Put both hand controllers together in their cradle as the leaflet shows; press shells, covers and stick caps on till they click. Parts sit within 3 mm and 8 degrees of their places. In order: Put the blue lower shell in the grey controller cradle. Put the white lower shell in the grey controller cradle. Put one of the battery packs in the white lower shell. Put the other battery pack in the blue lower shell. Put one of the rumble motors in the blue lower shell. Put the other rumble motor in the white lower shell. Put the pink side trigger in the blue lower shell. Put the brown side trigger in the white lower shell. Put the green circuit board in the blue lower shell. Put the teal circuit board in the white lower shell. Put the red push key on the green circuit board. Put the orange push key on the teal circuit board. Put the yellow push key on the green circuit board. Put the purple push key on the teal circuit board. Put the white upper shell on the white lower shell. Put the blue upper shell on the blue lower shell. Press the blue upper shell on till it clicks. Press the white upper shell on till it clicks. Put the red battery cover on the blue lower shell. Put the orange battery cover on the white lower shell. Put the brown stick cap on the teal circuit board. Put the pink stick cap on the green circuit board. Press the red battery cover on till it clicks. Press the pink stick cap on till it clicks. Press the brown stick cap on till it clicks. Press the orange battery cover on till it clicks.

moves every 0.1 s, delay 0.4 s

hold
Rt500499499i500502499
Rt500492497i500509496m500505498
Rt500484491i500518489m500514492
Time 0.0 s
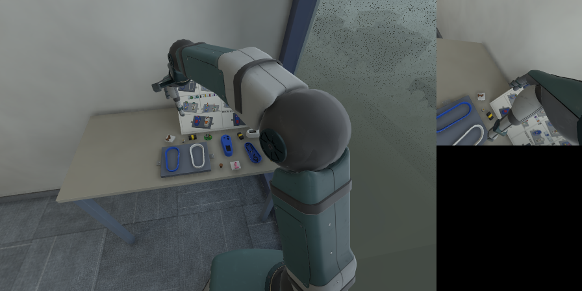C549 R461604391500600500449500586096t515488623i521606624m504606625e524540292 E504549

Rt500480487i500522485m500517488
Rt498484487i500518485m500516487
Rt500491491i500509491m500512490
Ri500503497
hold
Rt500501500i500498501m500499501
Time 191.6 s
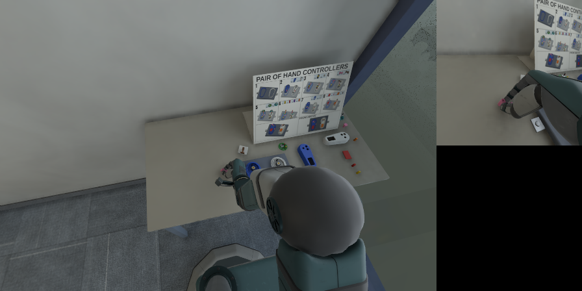C560 R506685328451584524543500590000t515538624i516555625m507543569e527558264 E577560

Ri500498499
Rt500501500i500499500
Rt500499500i500501500
Rt500497500i500503500
hold
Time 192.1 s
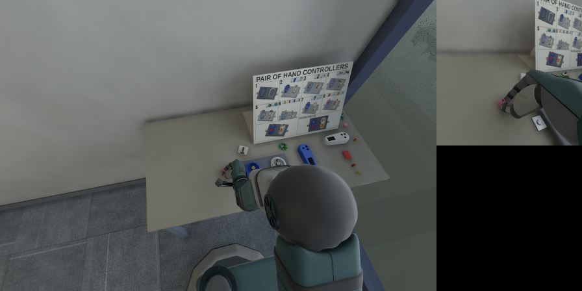C560 R506687328451584524543500590000t515538624i516555625m507543569e526560265 E577560

Rt500498500
Ri499503500m500500502
Rm500499503
Rm500499503
Rt500499501m500500502
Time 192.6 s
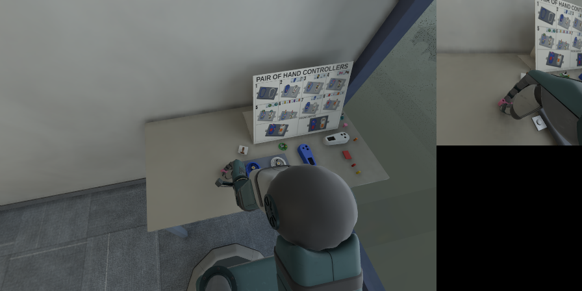C560 R506687328451584524543500590000t515535624i516558625m507543569e526560265 E577560

Rm500500502
R500498500m500501502
R500492500
R500486499
R501483498502502503500
R501484498503504505500t500494500i499505500
R501495498502504505500t500482500i499517500
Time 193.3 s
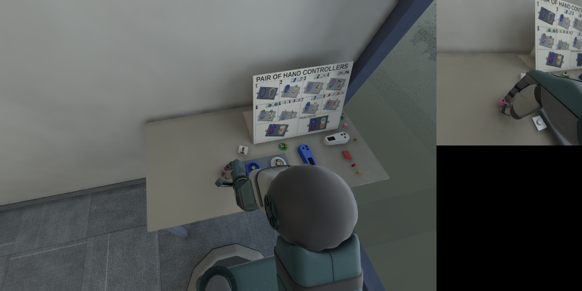C560 R506687328451584524543500590004t515533625i515560625m507543573e526560265 E577560

R500506498502502503500i500517500
R500507499501501501500
hold
hold
hold
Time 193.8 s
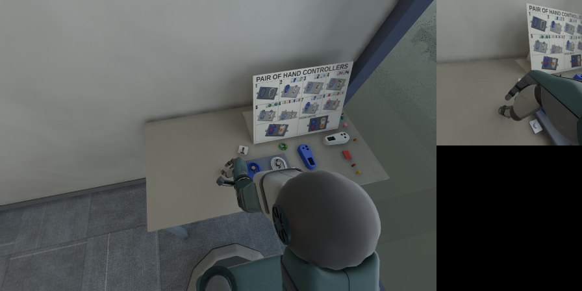C560 R507680327448580528547500588014t515527625i515567626m507544574e527555261 E577560

R500507501499498497500t500509500i500494500
R501513502498496495500t500514500i500488500
R501512502498497496500t500513500i500488500
R500507501t500510500i500488500
R500504499t500503499i500496499
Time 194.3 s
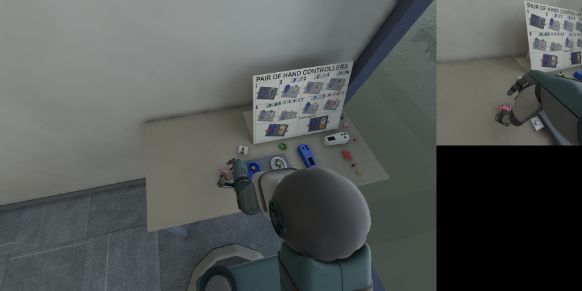C560 R507682327447580529548500588031t515516625i515578625m507544574e527557262 E577560

R500502500t500503500i500496500
R501501500t500503499i500497499
Rt500504499i500496499m500500497
Rt500501500i500499500m499500500
Rt500502500i500498500m500500499
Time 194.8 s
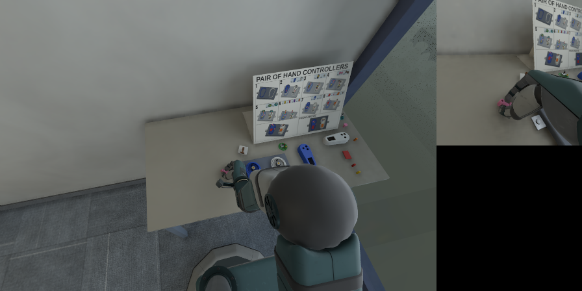C560 R507687327450583525545499590007t515531625i515563625m507544574e527560265 E577560

Rt500503501i500498501m500500502
Ri500497500
Rt500501500i500498500
Rt500504499i500496499m500500499
Rt500501500i500498501m499500500
Rt500504499i500498499m500500499
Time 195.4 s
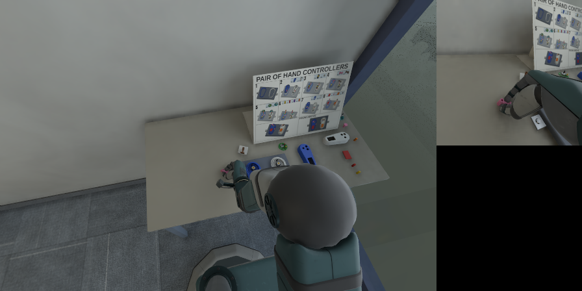C560 R507687327450583526545499589001t515535624i516559625m506544573e527560265 E577560

Rm500500497
Rt500505499i500496499
Rm500500497
R500498500i501495499m500500497
R500491500i501496498
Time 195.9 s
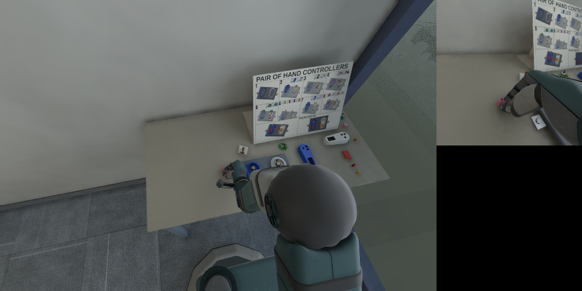C560 R507687327450583526545499589000t515538625i516556626m506544574e527560265 E577560

R500481500500499499500i501497499m500500499
R499472500499496495500t500503499i500498499
R498466500499492491500m500500501
R497463498499489489500
R494464495498488488500t501503499m500500502
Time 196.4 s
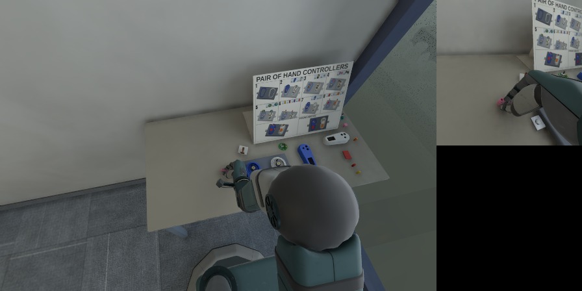C560 R507685327450583526545499589000t515538625i516556625m506544569e527559264 E577560

R489475488498487489500t501504499i501496499m500500501
R483488482498486490500m500500499
R482498481499487491500
R483503481499488493500
R486505485499490494500i500496499m500500499
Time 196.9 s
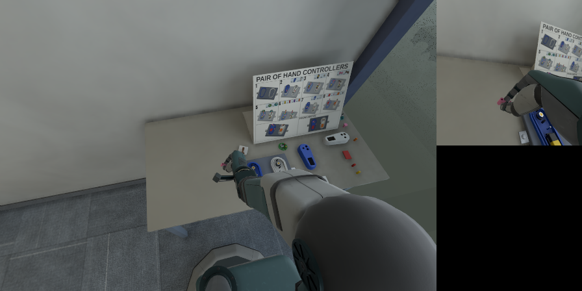C560 R506668326461590517530495595000t515539624i516556625m506544570e529545250 E577560

R489504490500493496500i500497499
R494502494500496498500t500503499
Rm500500501
R499500499t500502499i500498499
hold
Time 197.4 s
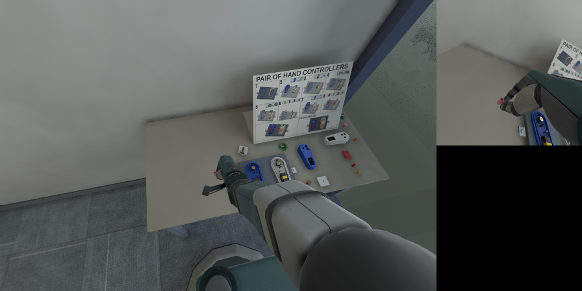C560 R499667317473596507506494600000t515539624i516556626m506544569e526541244 E577560

Rt501504499i501496499 B501500500
R500500500 B508500500
Rm500500499 B521500500
B535500500
B547500500
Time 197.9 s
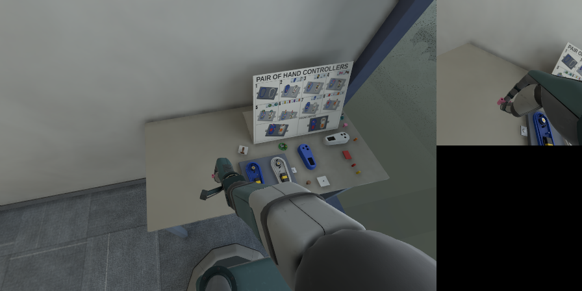C560 R497667315474596507503494600000t515538624i516556625m506544570e525541243 E577560

B555500500
B559500501
B559500501
B554500500
B545500500
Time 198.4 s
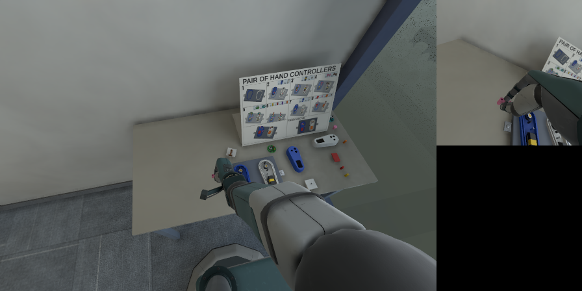C560 R498667315474596507503494600000t516539624i516556625m506544569e525541244 E577560

B533500500
B519500500
hold
hold
hold
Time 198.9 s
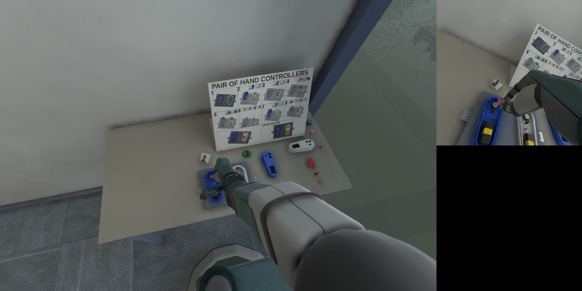C560 R497667315474596506503494600000t516539624i516556625m506544569e525541243 E577560

hold
hold
hold
R496499508500499499500
R493499518500498499500
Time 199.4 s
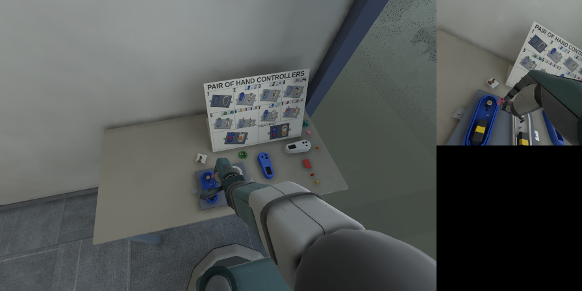C560 R497667315474596506503494600000t516539624i516556625m506544569e525541243 E577560

R488499529500497498500
R484498534500496498500
R485497525500496497500
R490496507500495497500
R500497482500496497500
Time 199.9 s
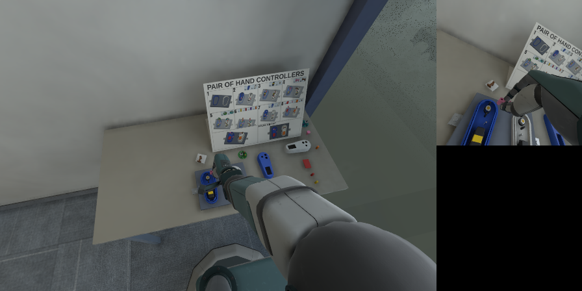C560 R495667320475597506501494600000t516539624i516556625m506544569e525542245 E577560

R509501462500496497500
R511508459500497498500
R509515466500497498500
R505519481500497498500
R501519493
